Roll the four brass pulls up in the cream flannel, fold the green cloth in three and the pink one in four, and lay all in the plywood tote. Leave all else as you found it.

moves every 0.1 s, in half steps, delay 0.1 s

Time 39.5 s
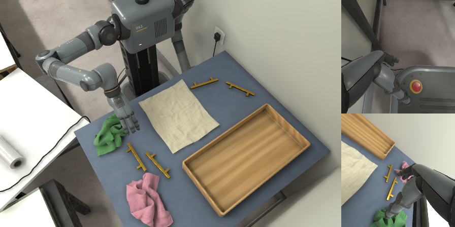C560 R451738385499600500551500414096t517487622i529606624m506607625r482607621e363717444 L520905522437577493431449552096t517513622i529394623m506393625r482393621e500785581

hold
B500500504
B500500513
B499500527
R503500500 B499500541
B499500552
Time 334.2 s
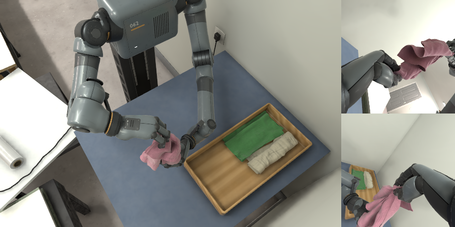C560 R487672332541591497591459493001t518541621i524558624m506560625r487552621e412708375 L488721338412455485483499599000t515456621i524445624m506444624r487448621e533728456

L501498501500500497500t504481491
R497502500504502501500 L507498504499504492500i499514494r500501500
R494504498507506501500 L513496506500508484500t504480491i499514494m500506497
R493508496510510501500 L520494507500510479500
R490510496513510501500 L523490507500512476500
R487510497513510501500 L522486509500512473500
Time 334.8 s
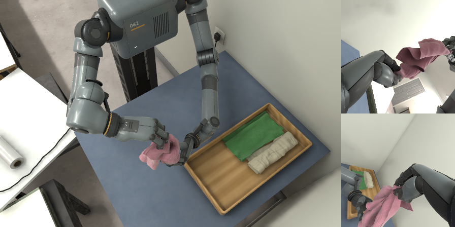C560 R486673331540591501591460486001t518541621i524558624m506560625r487552621e411709376 L491720340406467490489501599000t515456622i524446624m506444624r487449621e542724456

R488510495514510502500 L520486510501512472500
R488510495513510503500 L520486507501512472500
R488512495511512502500 L520484507500512473500
R488514495513512501500 L519482509501514474500
R487514497514510499500 L516482509503512473500e545454489
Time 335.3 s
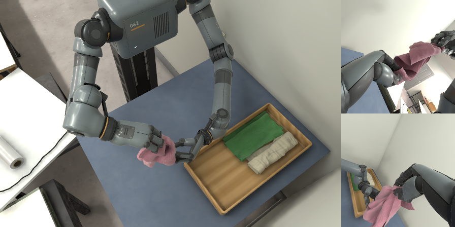C560 R482676330539592508589464473001t518541621i524558624m506560625r487552621e409709377 L496717342401490500500501600000t515456622i524446624m506444624r487449621e553717455

R487512494514510499500 L516482506500508473500e542452492
R487514494516510500500 L516480509498504472500e542454497
R484516494517508499500 L515478510500500470500e546456509
R483518493518508497500 L515474510501494472500e549452511
R482518490520510496500 L516470512500492473500e549444514
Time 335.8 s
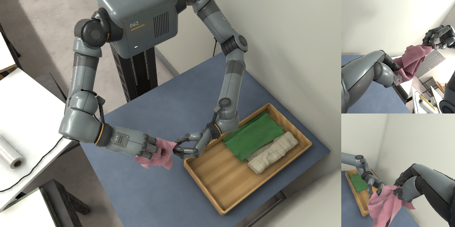C560 R478681329542589519585469458001t517541621i524557624m506560625r487552621e407712380 L501712345402519506506499600000t515456622i524446624m506444624r487449621e568701455

R481518491520510496500 L516470512498492472500
R481520491520508496500 L513470512498492472500
R484520491520508496500 L512468511498492472500
R485522492518510497500 L510468509500492470500
R487522494518510497500 L507466507500492470500
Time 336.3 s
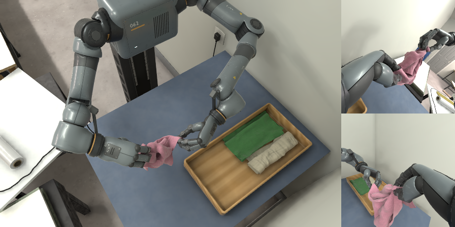C560 R474686326547583531580475445001t517541621i524557624m506560625r487552621e406715383 L505705347411545498497499600000t515456622i524446625m506444624r487449621e579682458

R490520496520510496500 L503466505500492473500
R493518496520508496500 L502468504500490473500e508432499
R496518499515506495500 L497472503497488473500e504442498
R497520500514506494500i499484494 L496472502496486475500e501458499
R499520501515506492500 L495472503496486475500
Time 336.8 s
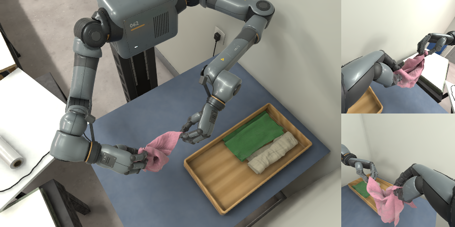C560 R472692326553574541574482436001t517541621i524557624m506560625r487552621e406719387 L506697348426567489487502599000t515455621i524446625m506444624r487449621e581666458

R500516500515506492500 L492468501494484476500
R499518499514506494500t503522490r500499500 L491470498494484476500
R497520500514506494500 L489470498494484476500
R497518500515506492500i499484493 L489470498494484476500
R499516501515506492500 L489470498494484476500
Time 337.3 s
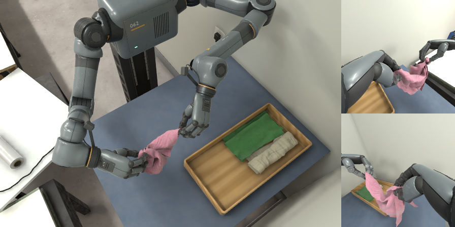C560 R472697326561564547569487429001t517541622i524557625m506560625r487552621e406723391 L505689348446581476474511596000t515455621i524445625m506444624r487449621e579661455

R499516501514506494500e509516516 L489472498496484475500
R499516501512506492500 L487472497496484475500
R499516499512506492500 L487472497494484476500
R499516499515506492500 L487472497494484476500
R499514501515504492500 L484472497496486475500e467458471
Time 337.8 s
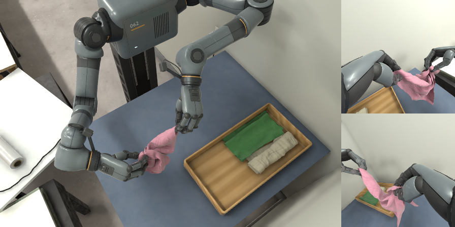C560 R471701326568552551564491423001t517541622i524557625m506560625r487551621e408727395 L502682346471589465463523590000t515455621i524445625m506444624r487449621e573653447

R500512503514502491500 L483474495497486473500
R500512503512502489500 L483472493496486475500
R501514501512502489500 L481474491496486475500
R504512504512502489500 L480474490497486473500
R504510504512500489500 L480476490497486473500
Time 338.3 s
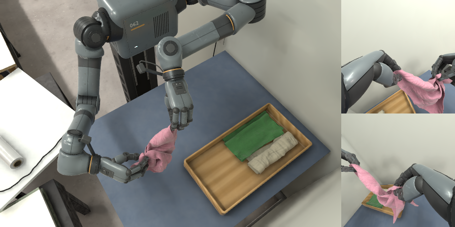C560 R472704327574539555561496421001t517541622i524557625m506560625r487551621e410729399 L498674344499592460458536584000t515455621i524445625m506444624r487449621e561643438

R506510505513500488500 L477476490495486472500
R506510505512502489500 L475476489496486475500
R506510505511502491500 L477478487496488478500
R506508505509500492500 L481482488496490480500
R506504502508500494500 L485486492498492485500
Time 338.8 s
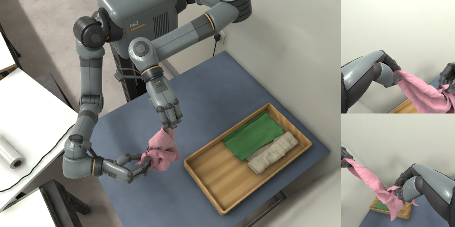C560 R473706328577526558560498420001t517541622i524557625m506559625r487551621e412731402 L494669341523588459458547578000t515455621i524445625m506444624r487449621e548637432

R504502501504500496500 L491490498498496490500
L497496500
hold
hold
hold
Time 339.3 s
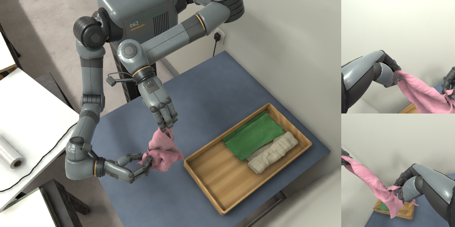C560 R474707329578521559560499420001t517541622i524557625m506559625r487551621e413732402 L492666340532585459459552575000t515455621i524445625m506444624r487449621e542635430

hold
Rt502516494i499488496m500491497
Rt502512495i499490496m500492497
Rt502510497i499492497m500493498r500501500
Rt501502499i500497498m500497498r500505500
Rt500495501i500502500m500500499r499508500
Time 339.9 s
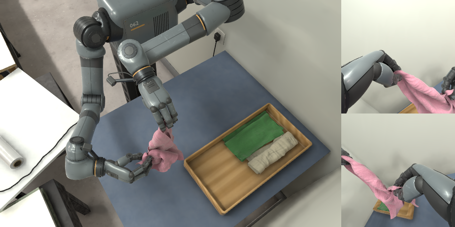C560 R474707329578521559560499420001t517540622i524557625m506559626r487552621e413732402 L492666340532585458459552575000t515455621i524445625m506444624r487449621e543635430

Rt500494501i500503500m500501499r499508500
Rt500494502i500504501m500502500
Rt500496501m500502500
Rt500496500i500504500m500504500r500504500
R499500501
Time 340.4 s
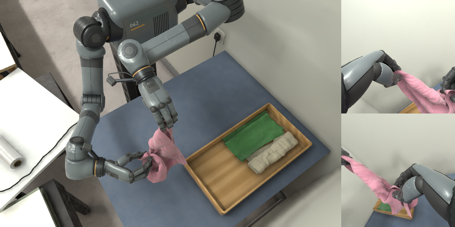C560 R474707328578521559560499420011t517533624i525561625m506561625r486561621e413732402 L492666340531585458459552575000t515455621i524445625m506444624r487449621e543635430

hold
hold
R499500499t500496500i500504500m500503500r500503500
Rt500499500i500501500m500501500r500501500
R499498499t500494500i501506500m500506500r499506500
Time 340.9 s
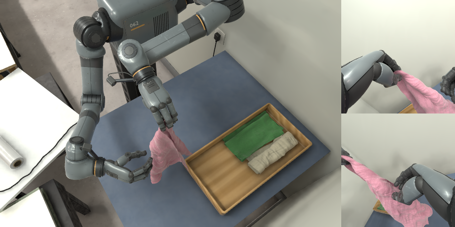C560 R474707328578521559560499420017t517530623i525564625m506564625r486564621e413732402 L492666340532585458459552575000t515455621i524445625m506444624r487449621e543635430

R497498497t500499500i500501500m500501500r500501500
R493498496t500493500i501506500m500506500r499506500
R488498495t500499500i500501500m500501500r500501500
R481496491t500494500i501506500m500506500r499506500
R475496489t500499500i500501500m500501500r500501500
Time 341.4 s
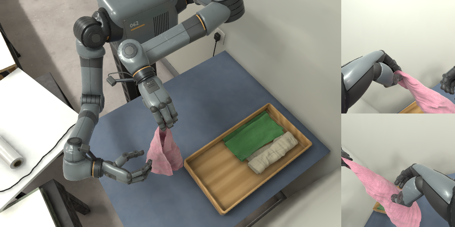C560 R472707327578521559560499420029t517524623i526570625m506570625r485570621e412731401 L492666340531585458459552575000t515455621i524445625m506444624r487449621e543635430

R472496489t500494500i501506500m500506500r499506500
R474498487t500494500i501505500m500506500r500505500
R475498489
R477498490
R478498489i500501500r500501500
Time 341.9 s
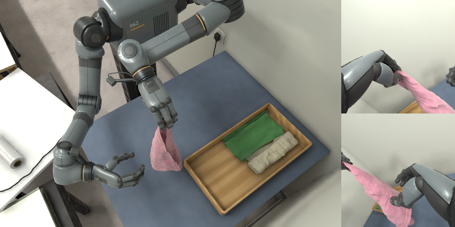C560 R464706324578521559560499420043t516517623i526577625m506577625r485577621e409729399 L492666340531585458459552575000t515455621i524445625m506444624r487449621e543635430

R480498490
R483500493
R487500494
R493500496
hold
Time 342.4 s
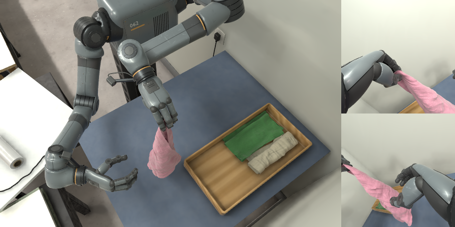C560 R460706321578521559560499420044t516516623i526577625m506578625r485577621e408728397 L492666340532585458459552575000t515455621i524445625m506444624r487449621e543635430

hold
hold
hold
hold
hold
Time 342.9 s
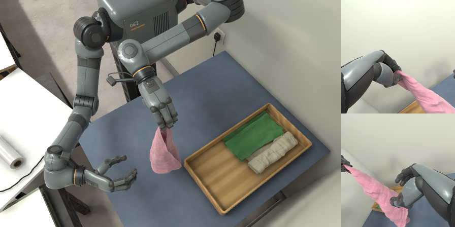C560 R460706321578521559560499420044t516516623i526577625m506578625r485577621e408728397 L492666340532585458459552575000t515455621i524445625m506444624r487449621e543635430

hold
hold
hold
hold
hold
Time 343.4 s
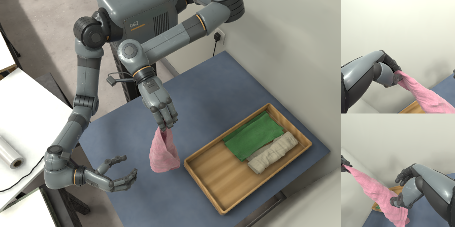C560 R460706321578521559560499420044t516516623i526577625m506578625r485577621e408728397 L492666340531585458459552575000t515455621i524445625m506444624r487449621e543635430

hold
hold
hold
hold
hold
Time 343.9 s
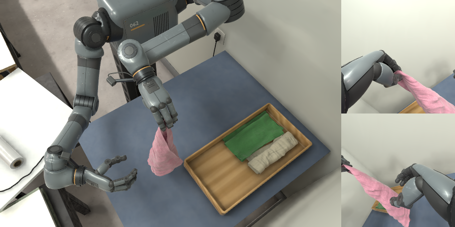C560 R460706321578521559560499420044t516516623i526577625m506578625r485577621e408728397 L492666340532585458459552575000t515455621i524445625m506444624r487449621e543635430

hold
hold
hold
hold
hold
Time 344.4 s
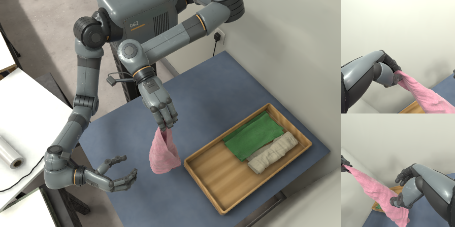C560 R460706321578521559560499420044t516516623i526577625m506578625r485577621e408728397 L492666340531585458459552575000t515455621i524445625m506444624r487449621e543635430

hold
hold
hold
hold
hold
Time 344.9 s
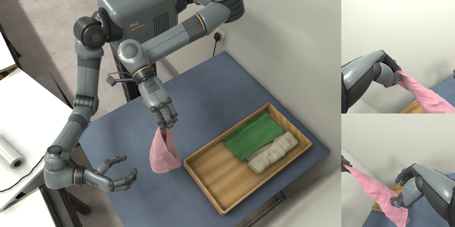C560 R460706321578521559560499420044t516516623i526577625m506578625r485577621e408728397 L492666340532585458459552575000t515455621i524445625m506444624r487449621e543635430

hold
hold
hold
hold
hold
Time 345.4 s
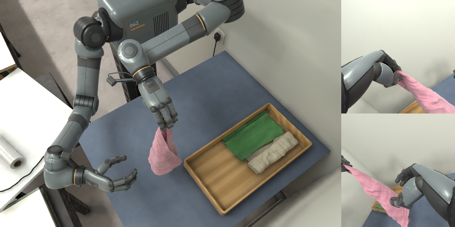C560 R460706321578521559560499420044t516516623i526577625m506578625r485577621e408728397 L492666340532585458459552575000t515455621i524445625m506444624r487449621e543635430

hold
hold
hold
hold
hold
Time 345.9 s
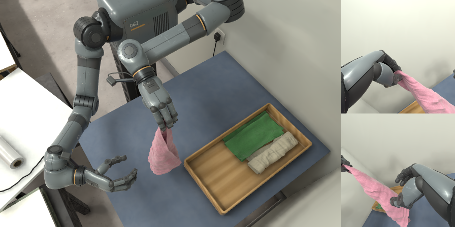C560 R460706321578521559560499420044t516516623i526577625m506578625r485577621e408728397 L492666340532585458459552575000t515455621i524445625m506444624r487449621e543635430

hold
hold
hold
hold
hold
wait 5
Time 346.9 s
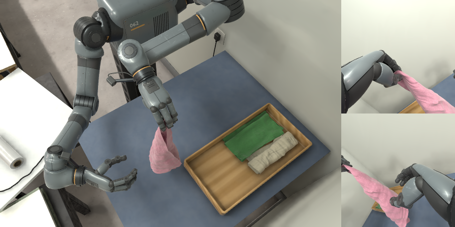C560 R460706321578521559560499420044t516516623i526577625m506578625r485577621e408728397 L492666340532585458459552575000t515455621i524445625m506444624r487449621e543635430

hold
hold
R501500501 L500498503501506501500e507492507
R503500503500498500500m500499500 L502498507504512501500
R504500504501494499500 L505496512504520501500
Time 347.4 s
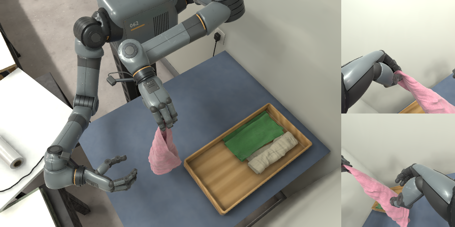C560 R460706321578521559560499420044t516516623i526577625m506578625r485577621e408728397 L492666340530586458462551577000t515455621i524445625m506444624r487449621e544634431

R504502504501492499500 L505496515506526502500
R504502504500492500500 L504494517506528502500
R506502505500492500500t500501500r500499500 L502496515506528502500
R506502505500492500500i500499500 L502494515506528502500
R504502504503492500500 L502496515507528504500
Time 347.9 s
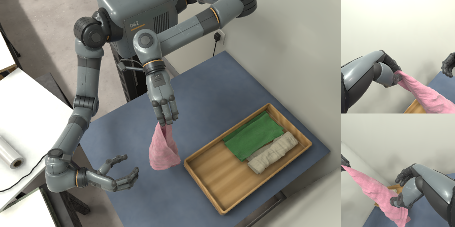C560 R461706323574520565566499425044t516517623i526577625m506577625r485577621e409726395 L492665344518588457481546587000t515455621i524446625m506444624r487449621e557635438

R504502504503492500500 L504494514506528502500e539504529
R504502504500494500500 L504494514506528502500e534504528
R506502505500494500500m500499500 L502496515507528504500e531504528
R505502507501492499500r500499500 L502496515507528504500
R505502507501492499500t501505500i500497500m500499500 L502496515506528502500t505481491
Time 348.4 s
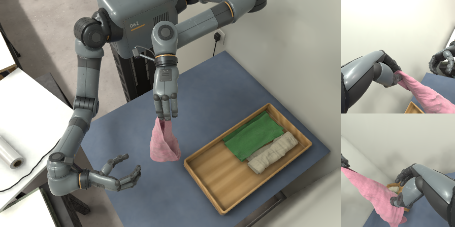C560 R462707324569519570571500430043t516517623i526576625m506576625r485577621e409726393 L492664348504591459505541591000t515455621i524446624m506444624r487449621e566637446

R506504505500492500500t500501500i500499500 L502494513506528502500
R506504505500492500500t500503500i500498500m500498500 L502494513506528502500
R506502505501492499500t500499500i500501500m500499500e496494496 L504498514506528502500
R506502505501492499500e488492495 L502496515506528502500
R503504505500494500500i500501500r500499500e488492495 L501496514507528504500
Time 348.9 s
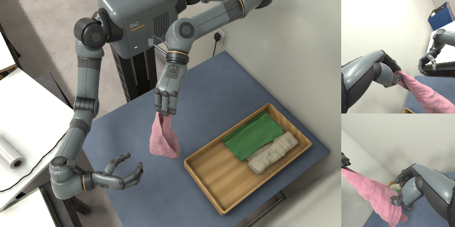C560 R463708326563517575576500436039t517519623i526575625m506575625r485576621e409724391 L492663352491593465529536589000t515455621i524446624m506444624r487449621e572638452

R505504507500494500500i500499500 L499496513506528502500
R505504507501492499500i500499500 L501496514504528498500
R506504505501492499500 L501496514504528496500
R506504505500492500500r500499500e491492495 L502496513504528496500
R506504508500492500500t500501500m500499500e484492494 L502498513504528496500
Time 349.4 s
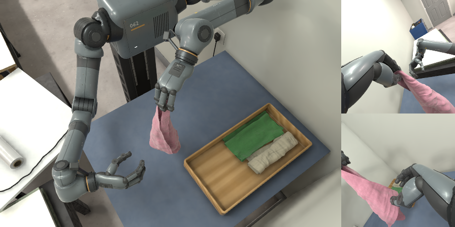C560 R465709328558516580581500441039t517519623i526575625m506575625r485575621e408722390 L492662356483595473552532579000t515455621i524446624m506444624r487449621e574639454

R503504508501494501500t500500501m500499500e487492497 L498496514504528496500
R505504507501494501500t500504500i500498500e490492496 L498496514504528496500
R506504508501492499500t500501500i500499500e491492495 L499496513502528494500
R506504508501492499500 L499498513504528496500
R506504508500492500500m500499500r500499500 L498498514503528497500
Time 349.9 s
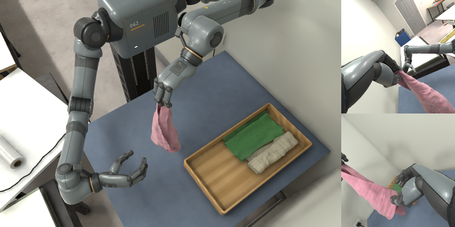C560 R466710330552515584585500447036t517521624i526573625m506574625r485574621e406721388 L492661360481596481573527563000t514455621i524446624m506444624r487449621e573642451

R506504508500492500500 L498496514503528497500
R508506509501494499500t500501500e496496496 L498496514504528496500
R505506510501494499500i500499500e490494496 L498496514504530496500
R503506508500492500500r500499500e491492495 L498498514504528496500
R506506508500492500500 L498498511504528496500
